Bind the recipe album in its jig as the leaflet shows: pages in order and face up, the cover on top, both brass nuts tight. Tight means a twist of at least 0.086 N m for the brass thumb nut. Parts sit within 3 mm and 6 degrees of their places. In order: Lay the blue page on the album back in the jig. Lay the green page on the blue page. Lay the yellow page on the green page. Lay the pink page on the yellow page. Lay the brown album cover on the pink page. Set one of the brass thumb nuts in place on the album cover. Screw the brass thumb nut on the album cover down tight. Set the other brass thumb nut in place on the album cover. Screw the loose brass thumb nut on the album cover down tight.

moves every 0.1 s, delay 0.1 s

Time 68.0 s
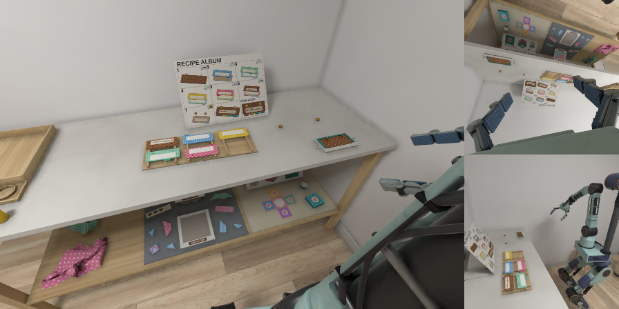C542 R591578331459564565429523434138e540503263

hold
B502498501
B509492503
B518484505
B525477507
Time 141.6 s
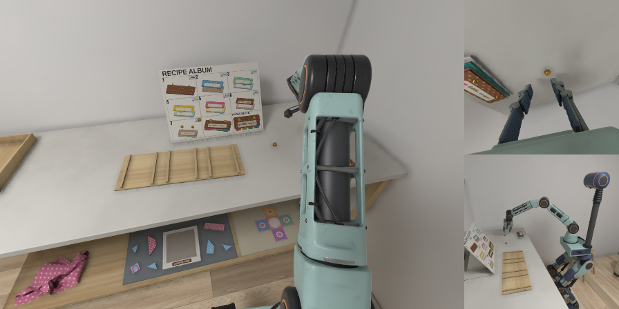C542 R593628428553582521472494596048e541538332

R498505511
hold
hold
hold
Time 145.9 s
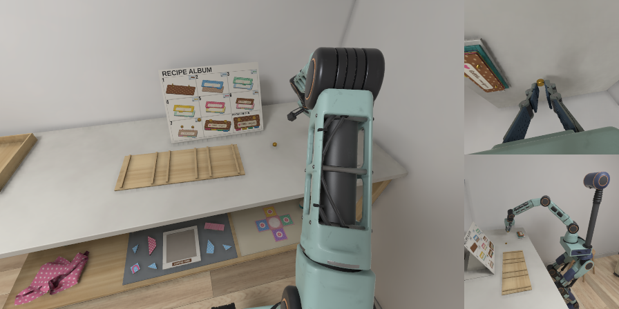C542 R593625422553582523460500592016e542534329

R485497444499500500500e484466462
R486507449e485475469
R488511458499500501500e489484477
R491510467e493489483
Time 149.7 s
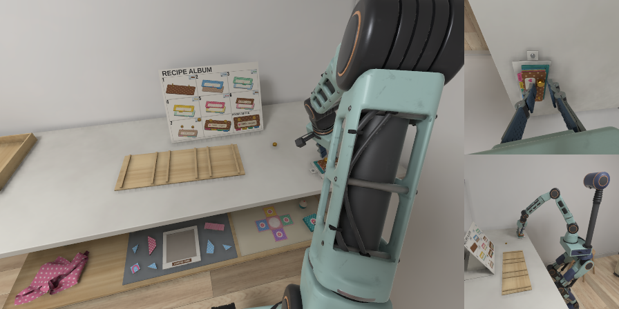C542 R591632392539590522448502585030e542517309

R501500501485477521500
R500502502483476520500
R500503501485481515500
R500502500490488509500
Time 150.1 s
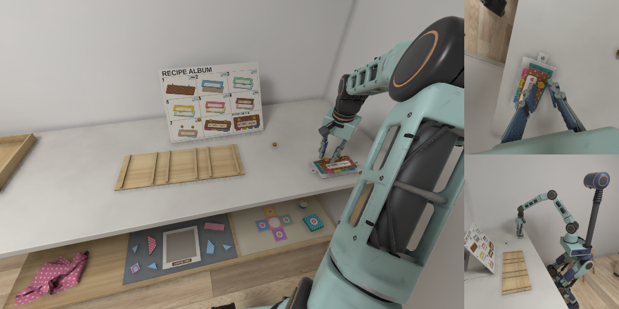C542 R591632392506600507422500563030e563523310

R500501500495494504500
hold
hold
R500499500500500500500
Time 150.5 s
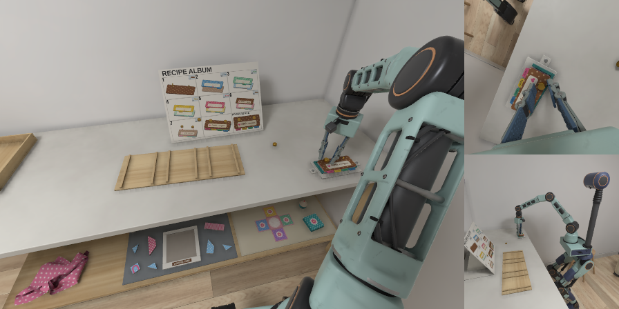C542 R591633392500600500418500557030e568529314

R500500500
hold
R500502500
R500503500500500500482
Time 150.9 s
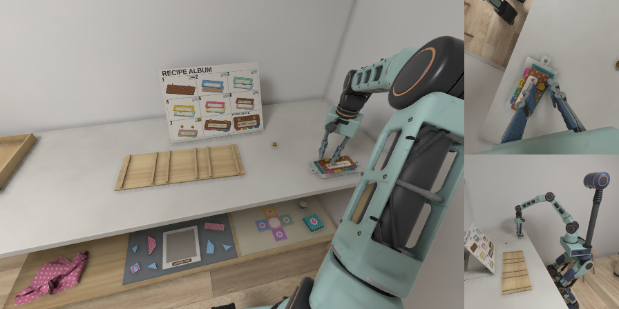C542 R591633392500600500418500557030e568529314

R500503500
hold
hold
hold
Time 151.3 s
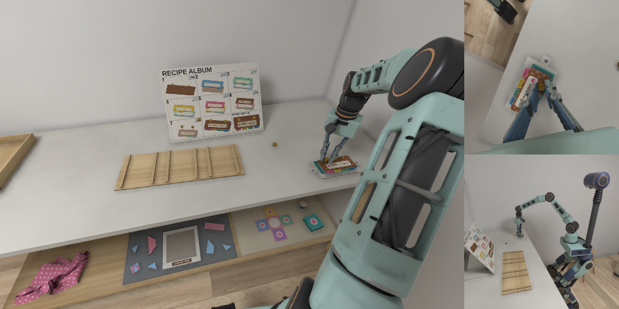C542 R591634392500600500418500557017e569529314

R500500500
R500500500500503500493
R500500500500522500500
R500500500500545500500
R500501500499556500500
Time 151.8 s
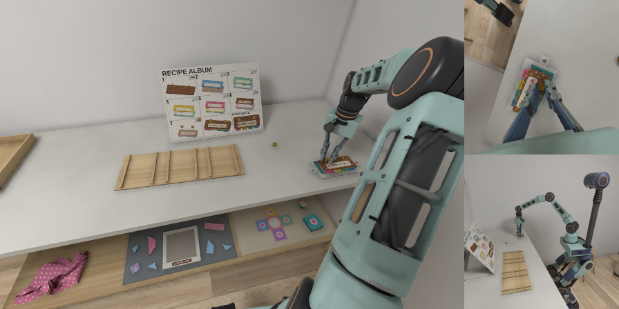C542 R591634392500600500426500568017e568529314

R500501500499559500500
R500501500500559500500
R500501501500558500500
R500501501499558501500
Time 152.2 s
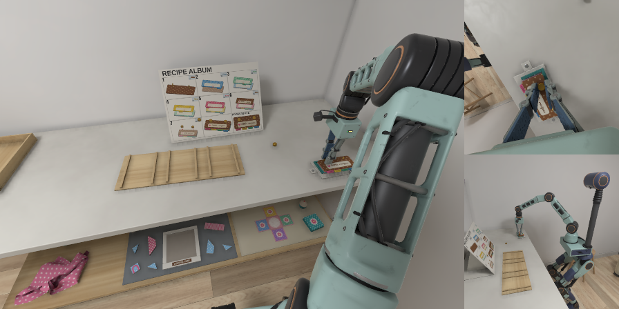C542 R591634392500600500504500600017e562528317

R500501501500558500500
R500501501500559500500
R500501501500559500500
R500501501500559500500
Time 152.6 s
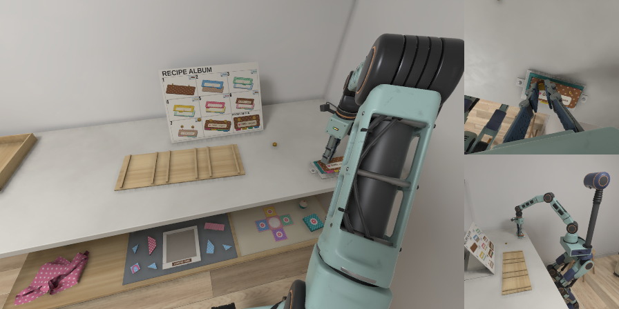C542 R591633392500600500580500561017e556528319

R500502501500559500500
R501502501500558501500
R501502501499558501500
R501502501499559500500
